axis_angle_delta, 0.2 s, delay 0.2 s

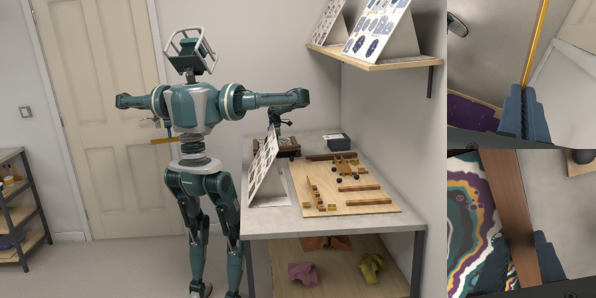R 403 -279 78, -1 0 -100, -91 -42 1, 29. L 349 454 113, 0 0 -100, 80 60 0, 4. Base. Camera -1430 -998 770, 81 48 -33, 47 -87 -11

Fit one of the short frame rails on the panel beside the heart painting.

right position: 0.0 -0.1 -0.3; rotation: 0.40 -0.76 -0.51 0.2; gripper: 1.9
left position: 0.0 0.0 0.0; gripper: 0.0
base: 0.0 0.0 0.0
